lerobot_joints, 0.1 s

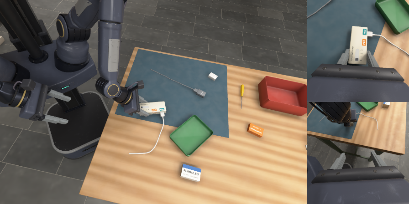R joints -55 27 -35 119 65 30 80, 405 54 149, 24 64 -73, 93 -37 -2, 80. L joints 10 37 9 115 89 -57 137, 463 344 19, 23 57 -79, 93 -37 0, 52. Torso joints 518. Camera 800 150 708, -43 30 -85, 48 87 6
{"right_j1.pos": -55.0, "right_j2.pos": 27.3, "right_j3.pos": -34.9, "right_j4.pos": 119.4, "right_j5.pos": 64.6, "right_j6.pos": 30.4, "right_j7.pos": 80.0, "right_grip.pos": 72, "left_j1.pos": 10.0, "left_j2.pos": 37.3, "left_j3.pos": 8.9, "left_j4.pos": 114.8, "left_j5.pos": 88.9, "left_j6.pos": -57.4, "left_j7.pos": 137.4, "left_grip.pos": 47, "t1.pos": 517.6}

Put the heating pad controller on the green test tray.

{"right_j1.pos": -55.0, "right_j2.pos": 27.3, "right_j3.pos": -34.9, "right_j4.pos": 119.4, "right_j5.pos": 64.6, "right_j6.pos": 30.4, "right_j7.pos": 80.0, "right_grip.pos": 72, "left_j1.pos": 9.6, "left_j2.pos": 35.1, "left_j3.pos": 9.6, "left_j4.pos": 114.3, "left_j5.pos": 91.8, "left_j6.pos": -58.2, "left_j7.pos": 134.4, "left_grip.pos": 38, "t1.pos": 517.7}
